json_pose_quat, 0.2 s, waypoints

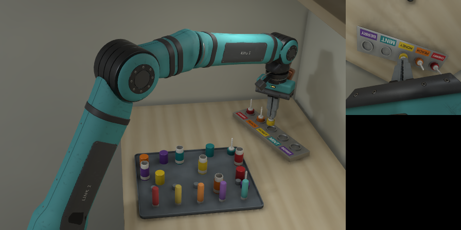R 652 601 85, 0 0 -100, -91 42 0, 3. Camera 486 -692 823, -10 86 -51, 99 12 0
{"arm": {"position": [0.652, 0.601, 0.085], "rotation": [0.001, 0.536, -0.844, 0.001], "gripper": 0.003}}

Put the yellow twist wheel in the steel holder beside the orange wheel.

{"arm": {"position": [0.657, 0.607, 0.076], "rotation": [0.000, 0.537, -0.844, -0.002], "gripper": 0.000}}
